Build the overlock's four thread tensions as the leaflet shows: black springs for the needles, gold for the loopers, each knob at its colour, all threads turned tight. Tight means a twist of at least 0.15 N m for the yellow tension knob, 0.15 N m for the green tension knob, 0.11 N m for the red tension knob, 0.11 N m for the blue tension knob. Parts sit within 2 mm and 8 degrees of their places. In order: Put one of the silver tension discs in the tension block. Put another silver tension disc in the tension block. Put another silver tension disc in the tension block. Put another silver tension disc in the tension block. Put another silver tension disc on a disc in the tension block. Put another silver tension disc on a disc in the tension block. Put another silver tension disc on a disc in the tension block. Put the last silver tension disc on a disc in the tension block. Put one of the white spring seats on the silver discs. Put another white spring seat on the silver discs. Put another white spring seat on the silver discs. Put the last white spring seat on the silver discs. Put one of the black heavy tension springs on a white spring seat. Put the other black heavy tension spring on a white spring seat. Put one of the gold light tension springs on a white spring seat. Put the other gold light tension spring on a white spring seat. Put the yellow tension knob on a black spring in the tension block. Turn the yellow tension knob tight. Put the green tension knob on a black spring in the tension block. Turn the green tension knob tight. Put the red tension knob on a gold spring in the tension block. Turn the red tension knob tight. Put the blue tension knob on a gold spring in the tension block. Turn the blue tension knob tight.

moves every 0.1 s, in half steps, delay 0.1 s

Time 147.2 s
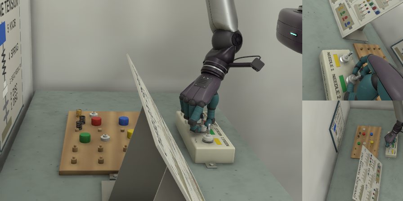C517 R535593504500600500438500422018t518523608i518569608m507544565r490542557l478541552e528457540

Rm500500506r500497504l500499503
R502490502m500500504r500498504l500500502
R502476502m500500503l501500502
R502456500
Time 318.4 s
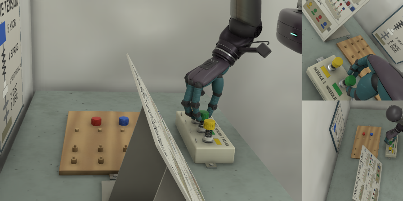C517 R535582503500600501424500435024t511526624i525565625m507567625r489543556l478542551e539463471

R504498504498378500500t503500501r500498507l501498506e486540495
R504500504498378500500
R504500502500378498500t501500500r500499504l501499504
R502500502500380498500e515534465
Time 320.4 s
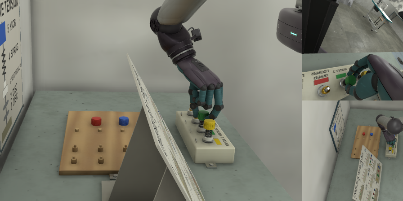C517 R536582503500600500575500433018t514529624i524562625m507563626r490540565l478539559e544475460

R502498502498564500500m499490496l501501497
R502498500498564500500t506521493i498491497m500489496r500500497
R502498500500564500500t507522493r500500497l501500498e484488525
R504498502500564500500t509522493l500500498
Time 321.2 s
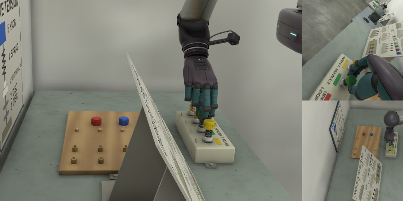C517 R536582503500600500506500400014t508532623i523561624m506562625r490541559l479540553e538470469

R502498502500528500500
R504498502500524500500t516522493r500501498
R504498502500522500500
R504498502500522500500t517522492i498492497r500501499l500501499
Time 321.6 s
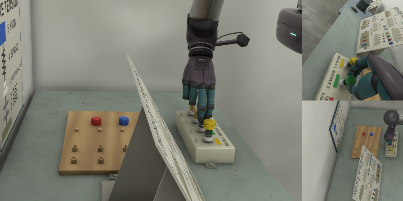C517 R536582503500600500489500401014t508532623i524561624m507562625r490542556l478541552e538469470

R504498502500522500500
R502498502500496500500
Rt518522492i498491497m498487494
hold
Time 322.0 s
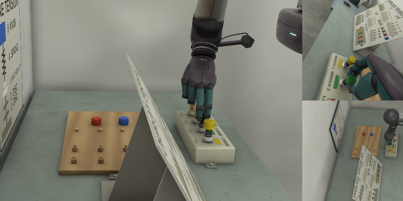C517 R535582504500600500484500401014t509532623i524561624m507562625r490543556l478542551e537468471

hold
Ri497489496m501492496
Rt512516495i498492497m501494497
Rt503504499i499498499m500498499
Rt500499500i500501500m499501500
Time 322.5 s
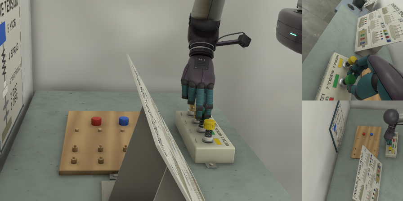C517 R535582504500600500487500401014t511532624i525562625m506560624r490543556l478542551e537468470

Rt500497500i500503500m499503500
Rt502494500i500505500m500505500
Rt504491500i500509500m501510500r500499502l500499501
Rt505493500i499505500m501510500r500498506l501498505
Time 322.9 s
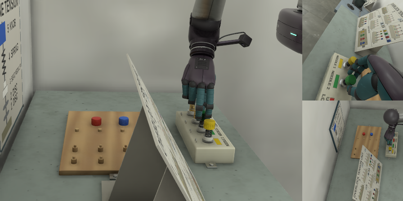C517 R536581504500600500486500401023t510527624i525566625m505565625r490543556l478542551e537468470

Rt503497501i499502501m501505501r500499505l501499504
Ri499500501m501500501r500499503l500500504
R502490502t501501500r500498504l500499504
R502480502
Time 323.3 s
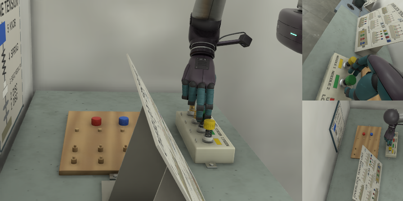C517 R536581504500600500486500401033t514522625i524571626m506571626r490541561l478540556e537468470

R502468502r500500502l501499503
R496462504500498500500r500500502
R471464514500492500500r500501501e508480501
R440472523500484500500r500501501e495494510
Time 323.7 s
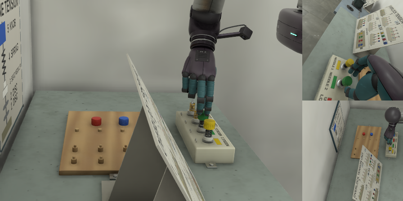C517 R534575504500600500488500401032t515523624i524571626m506571626r490540565l479539560e540463470

R409484534500476500500e478514524
R390494543500470500500r500500501e465526535
R380502546500466500500e458538541
R378506546500464500500e454546550
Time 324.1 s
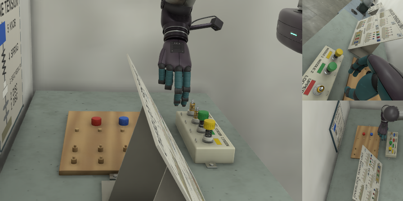C517 R515574510501600500505500400032t515523624i524571626m506571626r490540566l479539560e535466475

R378512546500464502500e451556556
R378514546500464502500
R380522546500466502500
R380528546500466502500
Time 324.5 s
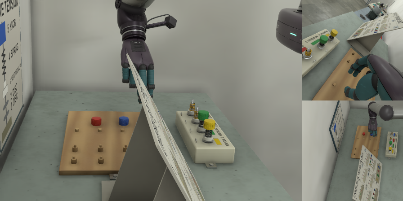C517 R493576518501600500527500404032t515523624i524571626m506571626r490540566l479539560e526476486

R382538544500466502500
R390544541500466502500
R417550531500470502500
R448550520498476502500
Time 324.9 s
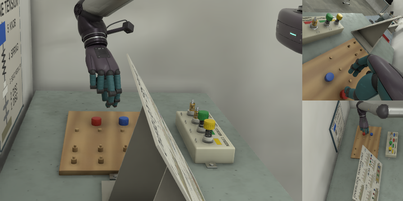C517 R473584525501600500546500411032t515523624i524571626m506571626r490540566l479539560e519491502

R475536508498486502500
R492520501
hold
R502502500
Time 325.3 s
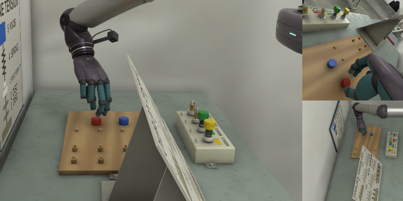C517 R470589526501600500552499415032t515523624i524571626m506571626r490540566l479539560e518497507

hold
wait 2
R500512500
R498524498502500502500
R500534498
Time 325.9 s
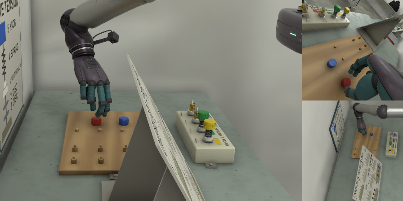C517 R470590526500600500552500414032t515523624i524571626m506571626r490540566l479539560e518499507

R500532500
R502524500
R502516502
hold
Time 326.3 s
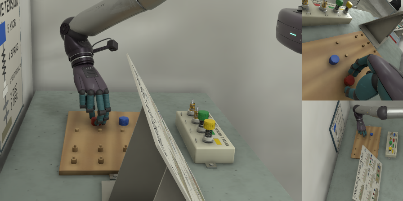C517 R469596526500600500552501415032t515523624i524571626m506571626r490540566l479539560e518502508

hold
hold
Rt500504501i500494500m500494500
hold
Rt500504500i500493499m500494499
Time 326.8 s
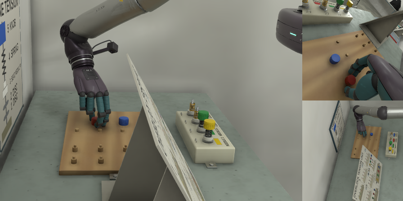C517 R469596526500600500552500414031t515524624i524570626m506569626r490540566l479539560e518502509

Rt500506500i500493500m500494500
R502500500m500495500
Rt500506500i500495500m500495500
Rt500505499i500497499m500498499
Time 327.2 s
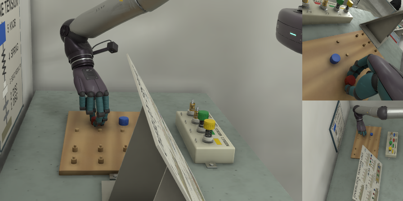C517 R469596526499600500552501414019t515527625i524562626m506562626r490540566l479539560e518502509

Rt501511497i499496498m500496498r500500498l500500499
Rt501516495i498494498m500494497r500500497l501500497
Rt501517495i498493498m499493497
R502496500r500500497l501500497
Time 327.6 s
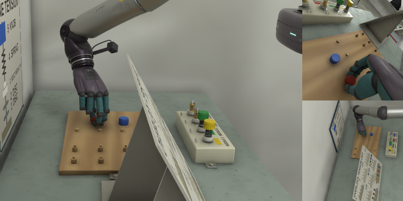C517 R469597526499600501552501414017t515529625i524561626m507561626r490540564l479539558e518502509

R502488500r500500497
R502472500t501513496m500494497r500500497l500500497
R504456500t501511497i500494498m500495498r500500497
R512444499500494500500r500500497l500501498
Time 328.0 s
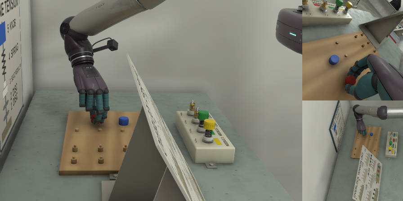C517 R469594526499600500552501414017t515529625i523561626m506561625r491540560l479539554e518501508

R526436498500486500500l500501498
R553436495500478498500r499501498
R583442491500468498500
R608452487500462498500t501513496m500493497l500501499
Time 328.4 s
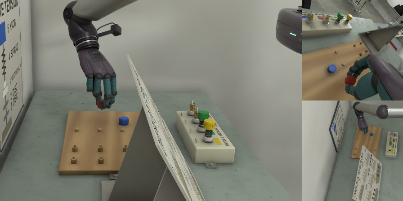C517 R477582525499600500562501421017t515529625i524561625m506562625r490540557l479540552e520490498

R620462484500460500500t501515496i498493498r500501499e535460403
R624472485500458498500m500492497l500501499e540468405
R626480487500458498500r500502499l500501499
R626486487500458498500
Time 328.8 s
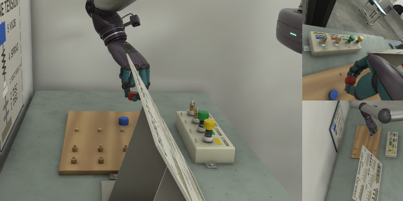C517 R496577522499600500577501437017t515529625i524561626m506561625r490541556l478541551e525484485

R626490487500458498500
R628494487500458498500
R628498487500458498500e561486421
R615502490502462498500
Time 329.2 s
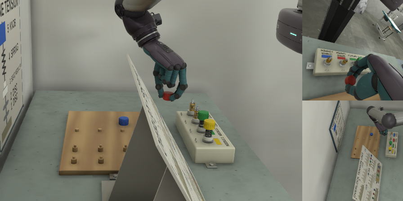C517 R518575520499600500591501458017t515529625i524561626m506561625r490543556l478542551e535478470

R595508492502468498500
R565510496500476498500
R534510499
R512508501t501511497i499495498m500495498
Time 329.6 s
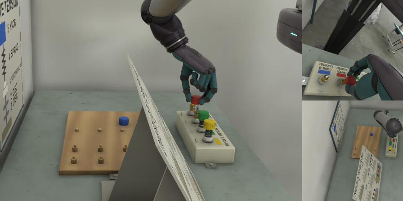C517 R534577518500600500597500477017t515529625i524561626m506561625r490543556l478542551e544477459

hold
hold
hold
hold
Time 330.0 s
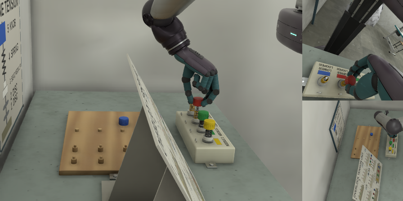C517 R534577518500600500597500477017t515529625i524561625m507562625r490543556l478542551e544477459

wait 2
R502502500
R502504500
R502506502
R500506502
R502508502
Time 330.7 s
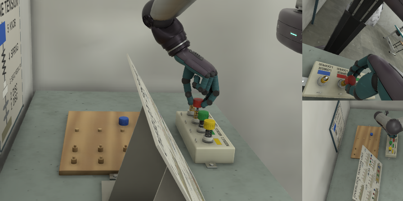C517 R534578518500600500597500477017t515529625i524561625m507562625r490543556l478542551e544478459

R502508502
R502510502
R502508502
R502506502
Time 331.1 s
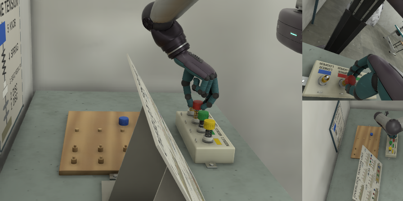C517 R534580518500600500597500477017t515529624i524561625m507562625r490543556l478542551e543479460

hold
Rt501512497i499494498m499493497
R502500502t501514496i499493498m499492497
Rt501515496
hold
Ri499493498
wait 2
R500500500500516500500
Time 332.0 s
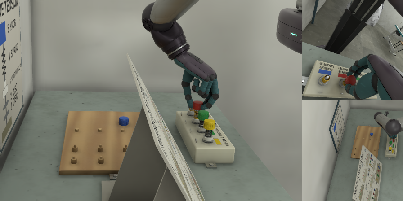C517 R534580518500600500597500477017t515529624i524561625m506561625r490543556l478542551e543479460

R502500502500536500500t502521493i498490497m500489495
R502500502500568500500t502522492i498489496m500488494
R502500502500596500500t501516495i499492497m500491496
R502500502500614500500t502518494i498491497m499490496e454484562
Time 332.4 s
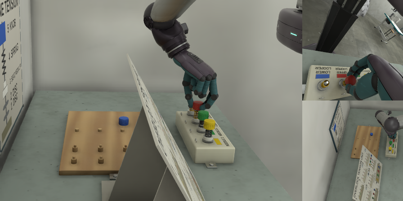C517 R534580518500600500587500452016t515530624i524560625m507561625r490543556l478542551e540478463

R502500502500620502500t502517495i498493498m499491496
R502500502500620502500t503520494i498491498m499489496
R502500502500620502500t503522493i498490497m500488495e473474556
R500500502500620502500t502520494i499491497m500490496
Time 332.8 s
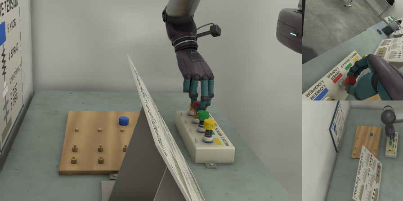C517 R534580518500600501523501403016t514530624i524560626m506561625r490543556l478542551e531473477

R502500502500622502500t503522493i498490496m499488495
R502500502500622502500t503523492i498490496e493468536
R502500502500620502500
R502500502500620500500e507468511
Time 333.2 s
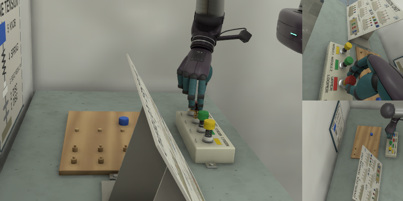C517 R534580518500600500450500414015t514530624i524560625m505561625r490543556l478542551e530467484

R502500502500620500500
R502500502500620502500
R502500502500620502500e533456471
R502500502502620502500
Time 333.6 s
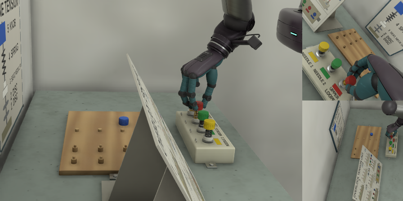C517 R534580518500600500407500462015t514530624i524560625m505561625r490543556l478542551e531462484

R502500504502620500500e563450441
R502500504502620500500
R502500502500614500500
R504500500500580500500
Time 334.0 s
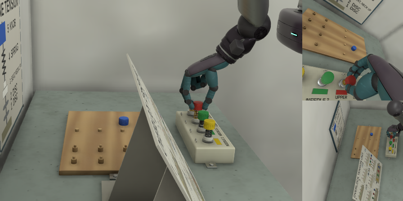C517 R534580518500600500410500543015t514529624i524560625m505561625r490543556l478542551e545451473

R504500500500542500500
hold
hold
hold
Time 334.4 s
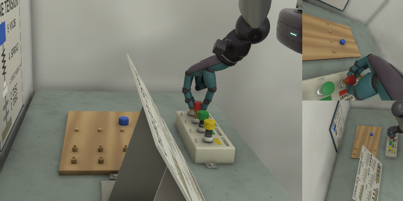C517 R534580518500600500419500559015t514530624i524560625m505561625r490543556l478542551e549449470

R502500502500490500500t502517495i498491497m500491496
R502500502500476500500t501506499i499497499m500497499
R500500504502440500500t500499500i500501500m500501500
R500500504502404500500t500497500i500503500m500503500e436546547
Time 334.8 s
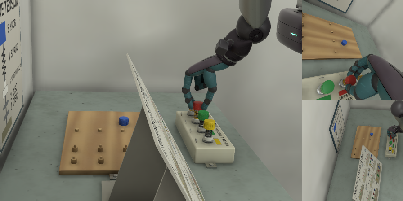C517 R534580518500600501412500547018t515529625i524562625m505562625r490543556l478542551e546450472

R500500502500378500500t499496500i500504500m500505500
R504500500498368500500
R504500498496364500500e437560555
R506500501496362500500i500502500m500501500r500500503l500499503
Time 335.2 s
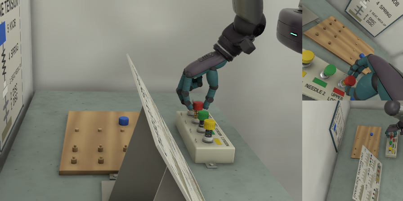C517 R533580518500600502404500473026t514525625i524566625m505567625r490543556l478542551e534460482

R506498501496362498500t500501500r500499504e468554521
R506498503498362498500r500500503
R506498505498362500500t501501500m501501500r500500503l500500503e489548487
R506498505498362500500r500500503
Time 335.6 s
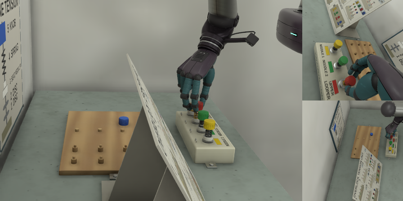C517 R533581518500600501455501411027t514525625i524567625m505567625r490542560l478541554e530468483

R506498505498362498500
R504498504498364498500r500500502l500500502e514538453
R504498504500364498500r500500502
R502498502500364498500
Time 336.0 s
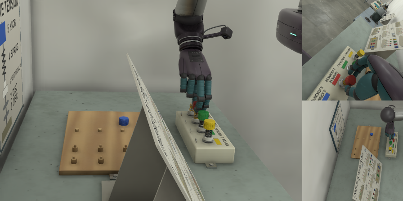C517 R534580518499600501537501407027t515526625i524567625m506568625r490542563l478541557e532475475

R502498502500364498500r500499501l501500501e545530426
R502498502500366498500r500499501
R504500502500366498500r500499501
R502498502500366498500r500499501l500499501e580518413
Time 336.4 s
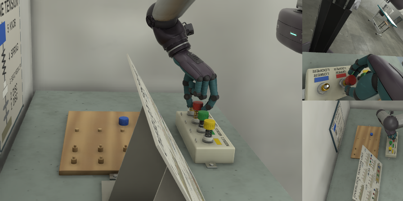C517 R534580518499600500594501465027t515526625i524567625m506568625r490541565l478541558e541479462

R502498502500366498500r500499501
R502498502500370498500
R502498502500408500500
R502498502502452500500l501499501
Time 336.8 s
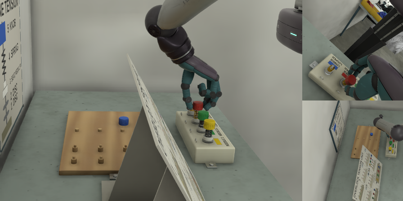C517 R534580518500600500592500540027t515526625i524567625m506568625r490540566l478540559e557480449

hold
R502500502
R502500502500500500500
hold
Rt500505500i500495500m500495500
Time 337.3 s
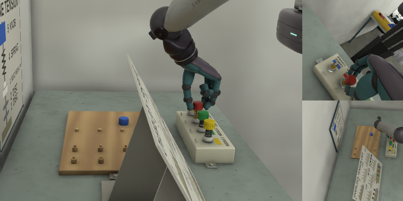C517 R534580518500600500589500546027t515526625i524567625m506568625r490540566l479539560e558480447

R502498502500508500500t500506500
R502498502500520500500i500495500m500495500
R504500502500556500500t500501500i500499500m500499500
R504500502500594502500t501509497i499496498m500496498r500500499l500500499e431500552
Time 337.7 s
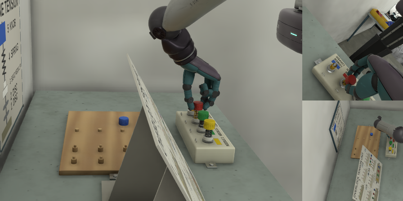C517 R534580518500600501594500534019t514529625i524563626m506564626r490540566l479539560e555480449

R502500502500622502500t502518494i498492497m500493496r500500497l500500497
R502498502498632500500t504524491i498490496m500490495l501500497
R502498502498634500500r500500497e423486584
R504498502498634500500m499490496r500500497l501501497
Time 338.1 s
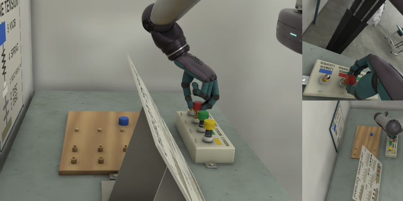C517 R534581518500600501591500459016t514531624i524562625m507563625r490540563l479539557e540479463

R504498502498636502500t504521493e445482578
R504496502498636502500i498490497r500500497l500500498
R504496500498636502500r500500497l500500498
R502498500498636500500e473468560
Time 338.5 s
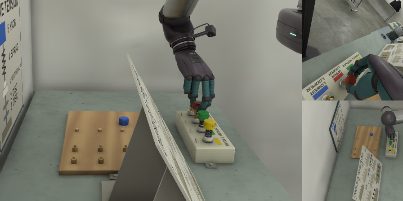C517 R534581518500600501540501408016t514531624i523562625m506562624r490540560l479539554e533476473

R502498500500636500500
R502498500500636502500t504522492r500501499l500501499e493464538
R502496500500634502500
R502496500500634502500e511460513
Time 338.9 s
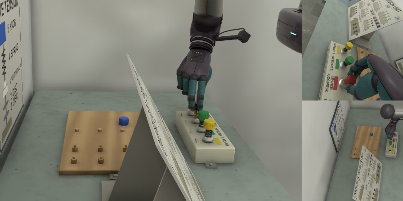C517 R534581518500600500450500413016t514531624i523561625m506562624r491540558l479540552e529468484

R502496500500636500500m500492497r499501499l500501499
R502496500500636500500
R502496502500636502500e543444462
R502496502502634502500t504523492r500502499
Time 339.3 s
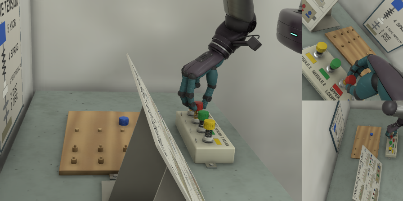C517 R534581518501600500405500469016t514530624i523561625m506562625r490541557l478541551e532462484

R502496502502632502500
R502496502502626500500e589442427
R504496500500596500500
R504498498500554500500
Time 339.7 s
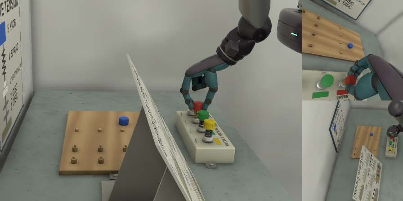C517 R534581518500600500414500551016t515530624i523561625m506562625r490543556l478541551e546451471

R502498500500520500500
hold
hold
R502498502500492500500t503515496i499493498m500494498
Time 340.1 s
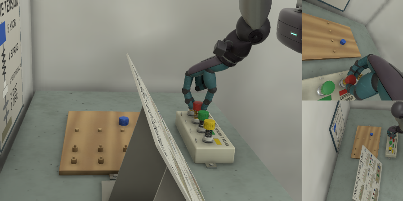C517 R534581518500600500419500558016t514531624i523562625m506562625r490543556l478541551e549450469

R502498502500478500500t501503499i500498499m500499499
R500496504500442500500t500499500i500502500m500501500
R500498504500406500500t500497500i500504500m500504500
R502498502500380500500e424552564
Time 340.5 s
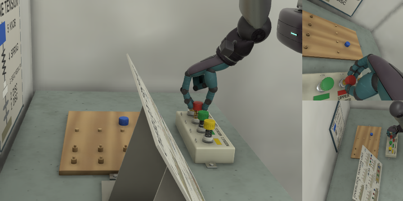C517 R533580519500600501405499531022t516526625i523564625m506564625r490543556l478541551e542453474

R506500501498370500500i500502500
R506500499496366498500t499501499e444562549
R506500501496366498500
R506498503498366498500
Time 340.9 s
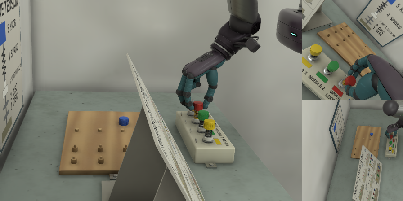C517 R533580518500600501412500453025t515526624i524566625m506566625r490543556l478541551e532463483

R506498505498364500500t499501500e478546504
R504500504498364500500
R504500504498364498500r500499502l500499501e498546472
R504500502500364498500i500501500r500498504l500499504
